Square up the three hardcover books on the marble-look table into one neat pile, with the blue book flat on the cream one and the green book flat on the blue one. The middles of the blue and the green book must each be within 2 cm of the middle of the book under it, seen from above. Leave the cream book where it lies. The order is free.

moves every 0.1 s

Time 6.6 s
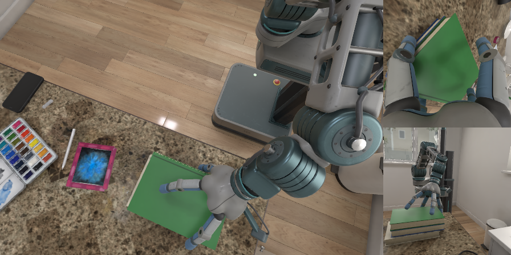C574 R508627237449582473416459535160t500403656i593500658m500593658r404500657e561542314

R480497501t500506503
R489497502499501501500t500507503r505500502
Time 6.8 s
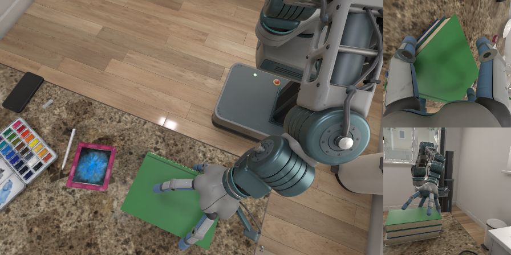C574 R505626237449581472416459535160t500404657i593500658m500593658r405500656e560542314

R501498505r505500502
R508498505500500501500t500507503r505500502
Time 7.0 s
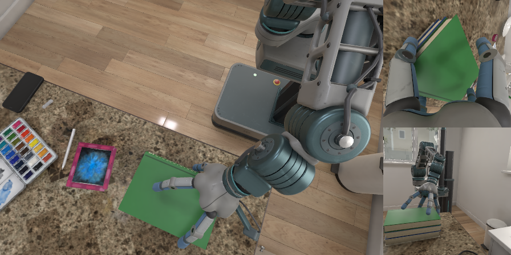C574 R506626238448581472416459536160t500407658i593500658m500593658r407500658e560542315

R506499504t500506502r503500501
R502500501r499500500
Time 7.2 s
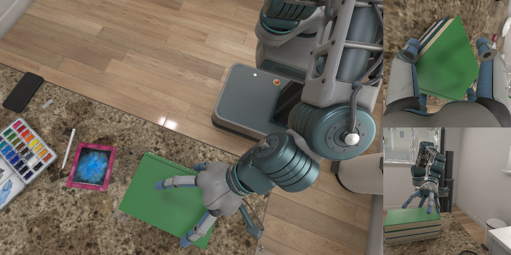C574 R507626238448581472416458536160t500410659i593500658m500593658r409500658e560541315

Rt500502500r498500499
Rt500501500
R501499501t500500499
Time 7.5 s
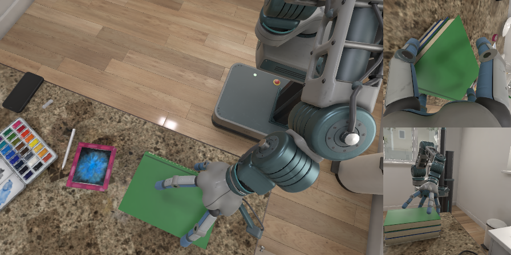C574 R506626238448581472416458536160t500410658i593500658m500593658r407500657e560541315

R507497503r499500500
R514493506t500499500
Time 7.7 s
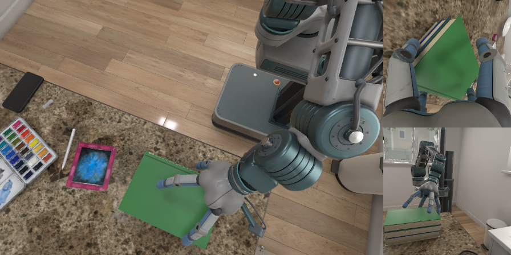C574 R508625239448581472416458536160t500410658i593500658m500593658r407500657e561541316

R517479506501500498500t500497500
R515464506502500497500
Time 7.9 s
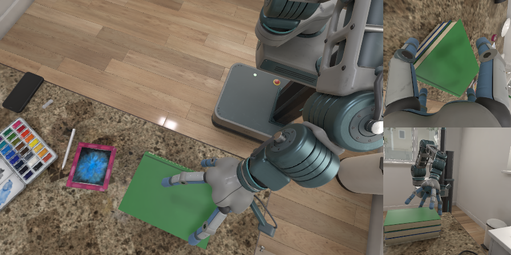C574 R512620240449582473416459535160t500408658i593500658m500593658r406500657e563538318

R513453505502500496500
R512448505502500496500
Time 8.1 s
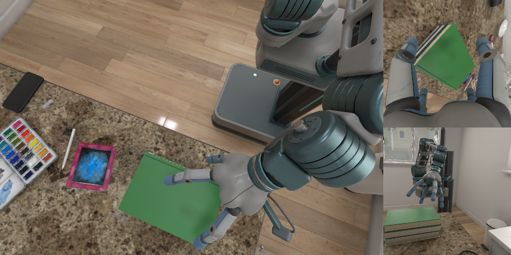C574 R515610242452583474415461535160t500407658i593500658m500593658r406500658e564535322

R510448505502500496500
R509453504502500496500
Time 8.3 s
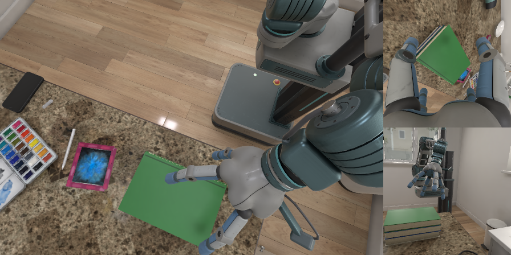C574 R517599243454585475413463534160t500407658i593500658m500593658r406500658e566532324

R507464503502501497500
R505476501502501498500
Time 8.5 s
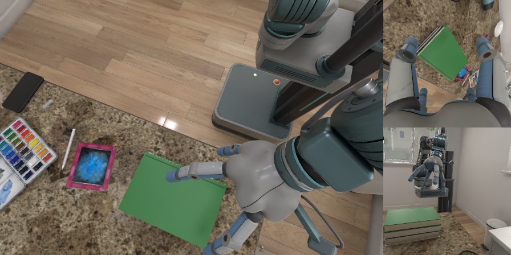C574 R518592243456586476413465534160t500407658i593500658m500593658r406500658e567531325

R503487500
hold
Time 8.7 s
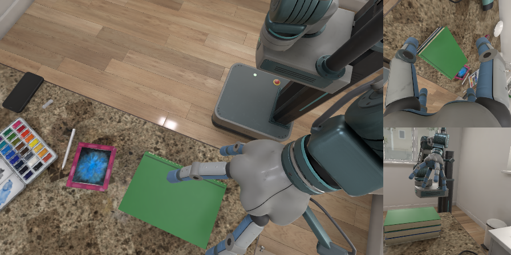C574 R519590243456587477413465534160t500407658i593500658m500593658r406500658e568531324

hold
hold
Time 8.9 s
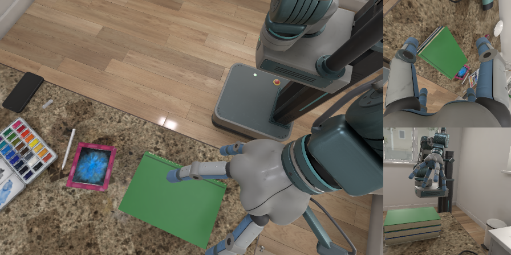C574 R519590243456587477413465534160t500407658i593500658m500593658r406500658e568531324

hold
hold
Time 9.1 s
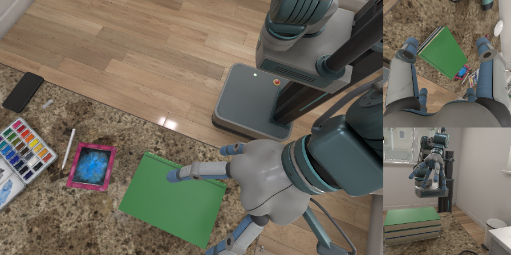C574 R519590243456587477413465534160t500407658i593500658m500593658r406500658e568531323

hold
hold
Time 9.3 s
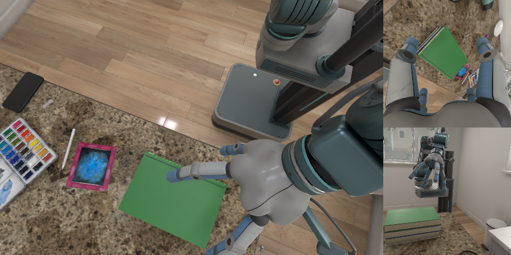C574 R519590243456587477413465534160t500407658i593500658m500593658r406500658e568531323

hold
hold
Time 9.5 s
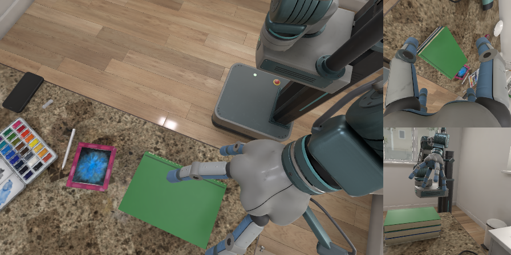C574 R519590243456587477413465534160t500407658i593500658m500593658r406500658e568531323

done
